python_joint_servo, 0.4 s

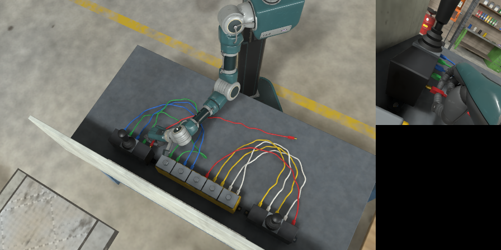R joints 24 7 55 79 -64 -75 84, 331 -636 46, 0 -34 -94, -67 -70 25, 1, tips 17 35 106, 19 57 108, 7 45 62, -10 43 56, -22 42 51. Torso joints 780. Base. Camera 1003 -470 1760, -39 1 -92, 24 97 -9
arm.servo_j([0.411, 0.121, 0.959, 1.374, -1.116, -1.303, 1.471])
arm.gripper.move(0.001)
arm.move_thumb(0.017, 0.035, 0.106)
arm.move_index(0.019, 0.057, 0.108)
arm.move_middle(0.007, 0.045, 0.062)
arm.move_ring(-0.010, 0.043, 0.056)
arm.move_little(-0.022, 0.042, 0.051)
torso.move(0.780)
base.move(0.000, 0.000, 0.000)

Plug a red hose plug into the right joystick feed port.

arm.servo_j([0.429, 0.145, 0.956, 1.327, -1.120, -1.297, 1.486])
arm.gripper.move(0.000)
arm.move_thumb(0.020, 0.056, 0.092)
arm.move_index(0.023, 0.036, 0.092)
arm.move_ring(-0.010, 0.043, 0.055)
arm.move_little(-0.021, 0.041, 0.052)
